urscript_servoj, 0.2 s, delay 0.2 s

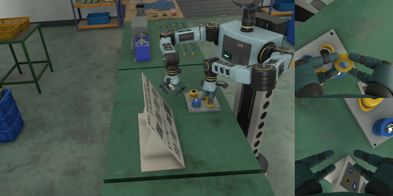R joints 82 36 -84 103 84 -92 -49, 456 -108 85, -1 0 -100, -42 91 0, 38, tips 19 -27 111, 19 27 112, -19 28 112, -19 -27 111. L joints 99 29 -103 126 -90 79 129, 323 46 73, 1 1 -100, 84 54 1, 17, tips 19 16 108, 19 -16 108, -19 -17 108, -19 17 108. Torso joints 687. Base. Camera 1149 907 889, -38 -74 -56, -87 50 -6
servoj([1.4376, 0.6332, -1.4719, 1.7963, 1.4739, -1.6131, -0.8501]) # right
rq_move(169) # right
set_thumb([0.019, -0.027, 0.111]) # right
set_index([0.019, 0.027, 0.112]) # right
set_middle([-0.019, 0.028, 0.112]) # right
set_ring([-0.019, -0.027, 0.111]) # right
servoj([1.7204, 0.5000, -1.8043, 2.1946, -1.5662, 1.3722, 2.2551]) # left
rq_move(217) # left
set_thumb([0.019, 0.016, 0.108]) # left
set_index([0.019, -0.016, 0.108]) # left
set_middle([-0.019, -0.017, 0.108]) # left
set_ring([-0.019, 0.017, 0.108]) # left
set_torso([0.687])
set_base([0.000, 0.000, 0.0000])

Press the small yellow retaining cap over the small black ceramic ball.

servoj([1.4377, 0.6326, -1.4721, 1.7967, 1.4731, -1.6125, -0.8491]) # right
rq_move(168) # right
set_thumb([0.019, -0.028, 0.112]) # right
servoj([1.6788, 0.3503, -1.8109, 2.2298, -1.6141, 1.3514, 2.3135]) # left
rq_move(250) # left
set_thumb([0.019, 0.009, 0.104]) # left
set_index([0.019, -0.005, 0.100]) # left
set_middle([-0.019, -0.004, 0.100]) # left
set_ring([-0.019, 0.003, 0.098]) # left
set_base([0.000, 0.000, 0.0002])
